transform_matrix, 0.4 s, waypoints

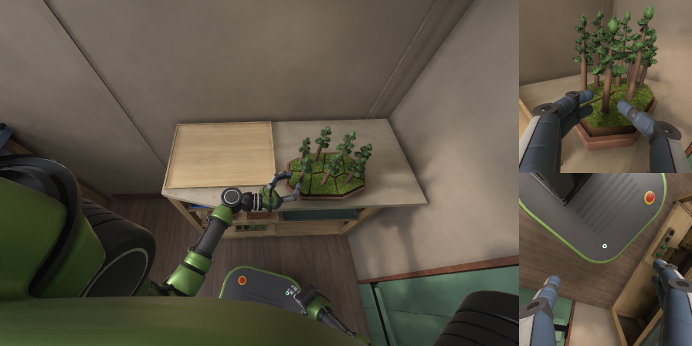R 116 -173 527, 13 16 -98, 63 75 20, 126, tips 0 -75 146, 12 74 147, -12 74 147. L 483 -15 949, 80 -60 -8, -60 -80 -1, 33, tips 0 25 145, 12 -25 147, -12 -24 146. Camera 97 16 1626, 50 12 -86, 24 -97 0
right matrix: -0.764 0.632 0.129 0.116 0.645 0.748 0.159 -0.173 0.004 0.205 -0.979 0.527; gripper: 0.126; thumb: 0.000 -0.075 0.146; index: 0.012 0.074 0.147; middle: -0.012 0.074 0.147
left matrix: 0.061 -0.598 0.799 0.483 -0.052 -0.802 -0.595 -0.015 0.997 -0.005 -0.080 0.949; gripper: 0.033; thumb: 0.000 0.025 0.145; index: 0.012 -0.025 0.147; middle: -0.012 -0.024 0.146

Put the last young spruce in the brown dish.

right matrix: -0.760 0.635 0.137 0.115 0.650 0.744 0.158 -0.173 -0.001 0.209 -0.978 0.527
left matrix: 0.064 -0.362 0.930 0.413 -0.032 -0.932 -0.360 0.039 0.997 -0.007 -0.072 0.980
